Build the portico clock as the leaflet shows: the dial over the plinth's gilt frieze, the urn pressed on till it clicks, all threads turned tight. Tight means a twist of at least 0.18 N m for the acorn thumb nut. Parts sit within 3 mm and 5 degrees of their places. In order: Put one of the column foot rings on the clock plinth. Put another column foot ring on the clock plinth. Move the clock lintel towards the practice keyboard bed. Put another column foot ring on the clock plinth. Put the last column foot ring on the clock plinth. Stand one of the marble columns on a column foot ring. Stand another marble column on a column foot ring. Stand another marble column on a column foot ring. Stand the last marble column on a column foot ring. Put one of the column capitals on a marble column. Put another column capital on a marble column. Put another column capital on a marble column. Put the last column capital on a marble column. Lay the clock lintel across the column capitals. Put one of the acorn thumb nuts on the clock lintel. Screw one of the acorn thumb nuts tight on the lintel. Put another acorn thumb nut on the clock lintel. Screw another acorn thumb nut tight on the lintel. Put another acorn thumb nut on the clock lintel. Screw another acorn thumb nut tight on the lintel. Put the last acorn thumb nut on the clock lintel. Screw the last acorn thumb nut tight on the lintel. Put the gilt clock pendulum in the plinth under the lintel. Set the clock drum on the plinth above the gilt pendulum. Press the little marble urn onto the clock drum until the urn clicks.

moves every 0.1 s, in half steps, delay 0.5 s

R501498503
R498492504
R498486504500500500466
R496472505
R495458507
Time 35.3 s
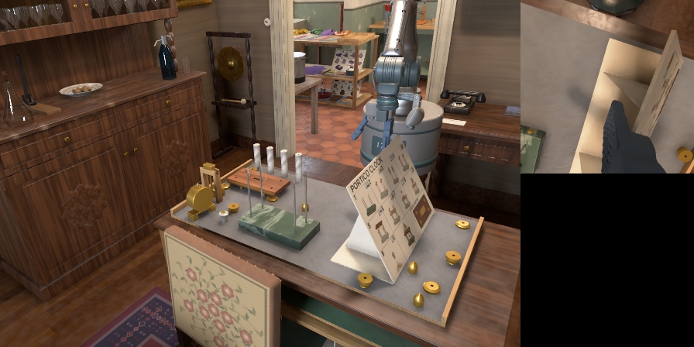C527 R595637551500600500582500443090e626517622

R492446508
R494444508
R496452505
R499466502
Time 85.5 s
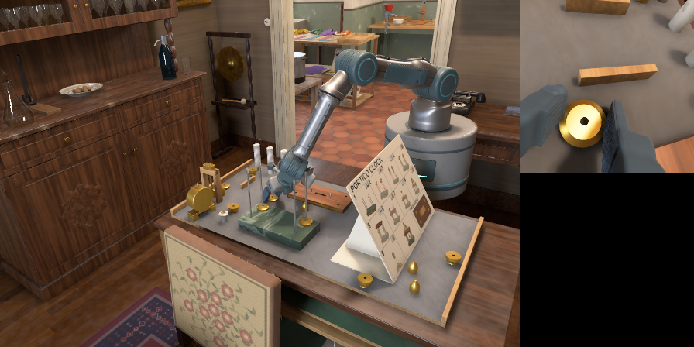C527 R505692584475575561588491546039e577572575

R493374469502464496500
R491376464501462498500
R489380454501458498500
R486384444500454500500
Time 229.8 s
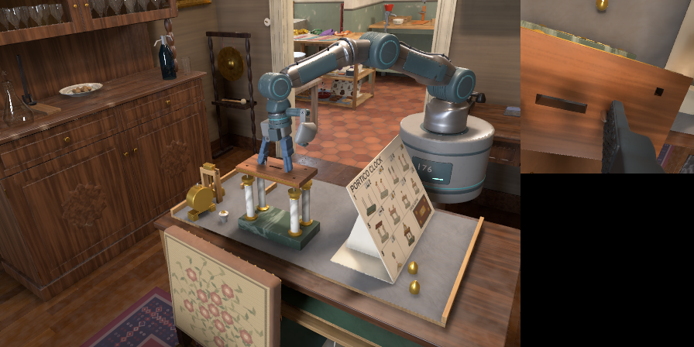C527 R515639523511599492580486441084e592560572

R504502502
hold
hold
hold
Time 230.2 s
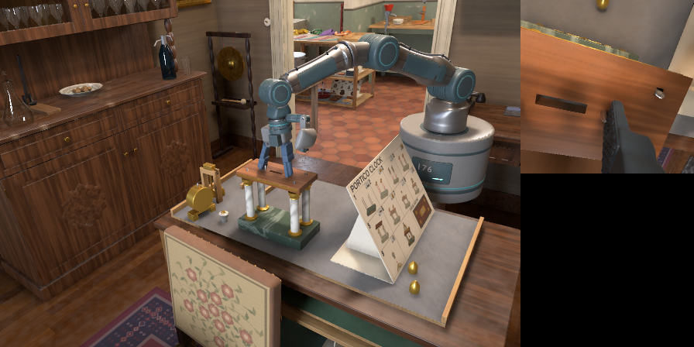C527 R515643523511599492580486441084e591561572

hold
R504496502500500500510
hold
hold
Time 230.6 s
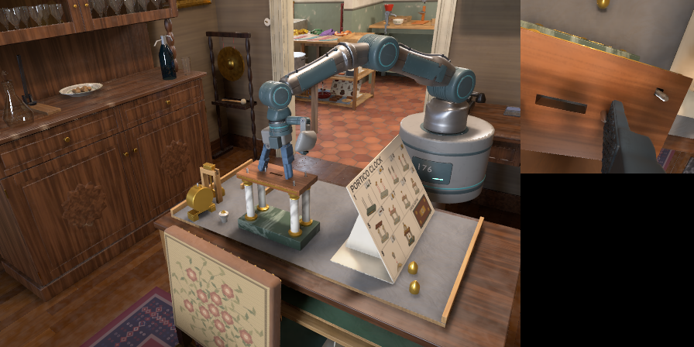C527 R515643523511599492580486441084e591562572

hold
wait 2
R504494500
R506488500
R506476500
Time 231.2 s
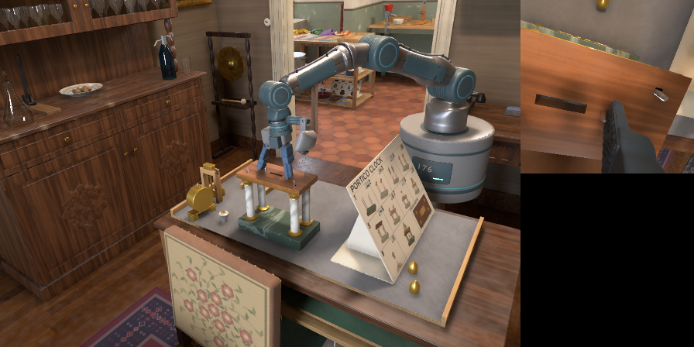C527 R515643523511599492580486441090e591562572

R508464501
R510456506501498503500
R515456517501494503500
R521468533504490502500
R528486548506486502500
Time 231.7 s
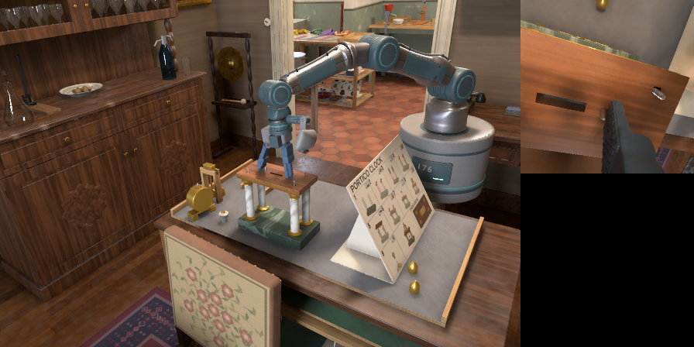C527 R515641523511599492580486441090e592561572

R535506562507482505500
R540518571508478506460
R541528578510474506460
R539538579508470508460
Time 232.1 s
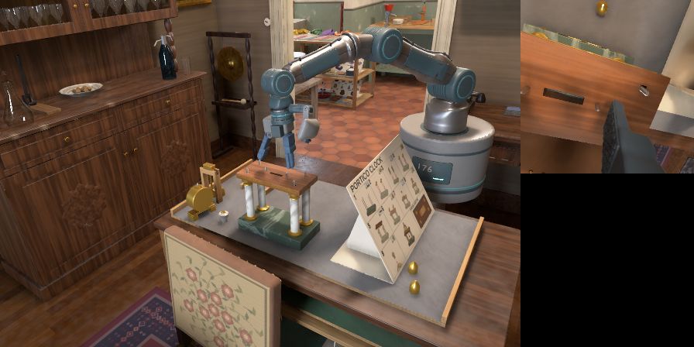C527 R517634526510599494582488444090e595554574

R538552574505468509465
R539566568503464508500
R534582553502460505500
R529596540500456504500
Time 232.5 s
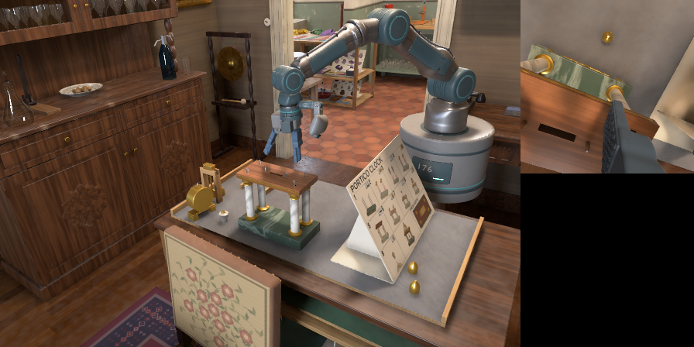C527 R524638540507600500590494457069e601541579

R522606524497458501500
R519604512496460500500
R513592505496468498500
R510574502498476499500
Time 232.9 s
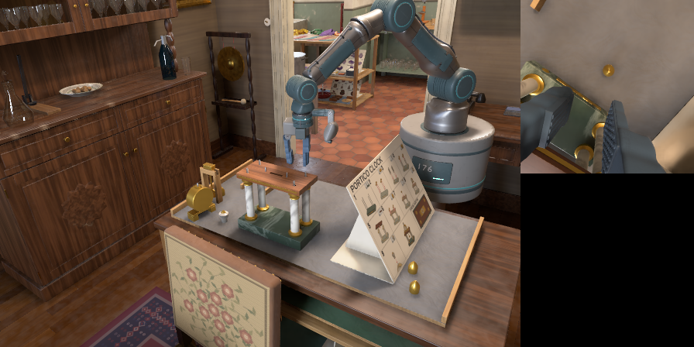C527 R531651554501600503598500482034e604535584

R506548500497484501500
R504528500497492501500
R504510500
hold
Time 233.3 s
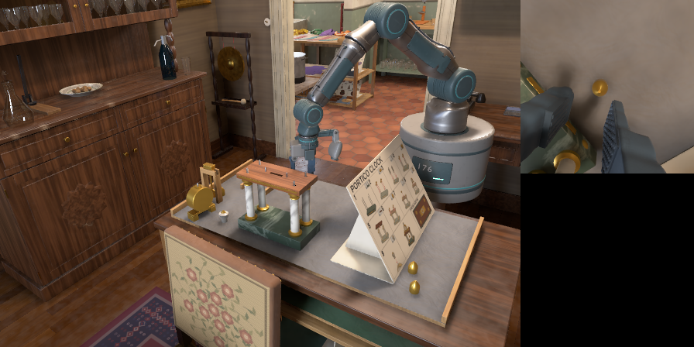C527 R535673557500600501600500510034e598542583

hold
R502496501
R502498501500498500500
hold
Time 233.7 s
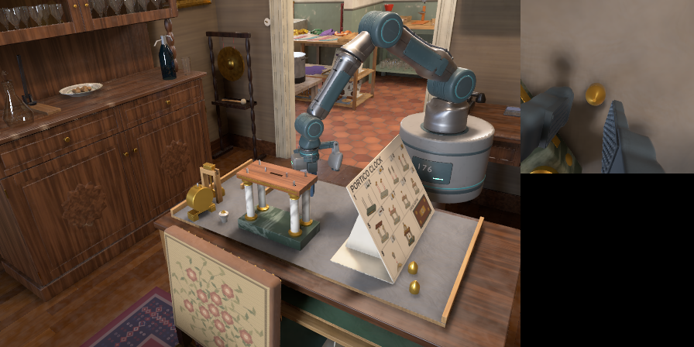C527 R535681557500600500598500517034e595547582

R502500501
R502504501
R502512501
R503520499
R503528499
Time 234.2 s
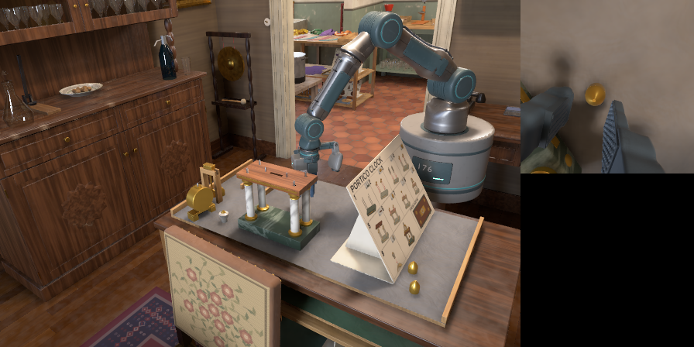C527 R535681557500600500598500518034e595547582

R503532499
R502534501
R502532501
R502528501
